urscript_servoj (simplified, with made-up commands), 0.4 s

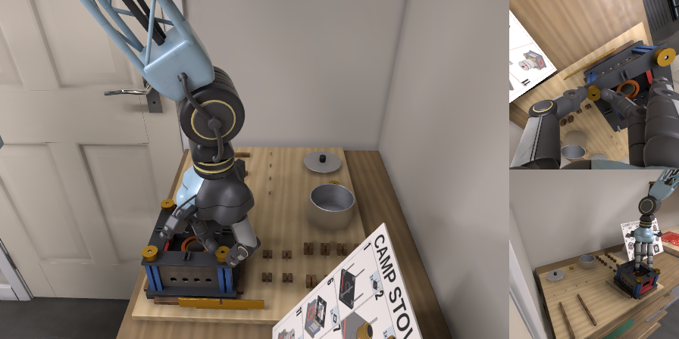R joints 15 34 15 120 -13 29 -131, 613 -18 138, -1 3 -100, -77 64 3, 21, tips 0 -24 175, 30 106 172, 0 20 177, -30 94 177. Torso joints 589. Base. Camera 646 -483 634, 5 81 -58, 100 -7 -2
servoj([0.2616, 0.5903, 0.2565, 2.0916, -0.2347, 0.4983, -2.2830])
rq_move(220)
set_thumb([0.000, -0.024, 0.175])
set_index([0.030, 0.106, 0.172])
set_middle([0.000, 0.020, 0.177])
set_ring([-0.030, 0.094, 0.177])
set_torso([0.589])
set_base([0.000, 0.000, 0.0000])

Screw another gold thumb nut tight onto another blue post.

servoj([0.1519, 0.5774, 0.1223, 2.0916, -0.0599, 0.4831, -1.8389])
rq_move(245)
set_thumb([0.000, -0.014, 0.172])
set_index([0.030, 0.108, 0.171])
set_middle([0.000, 0.008, 0.173])
set_ring([-0.030, 0.095, 0.176])
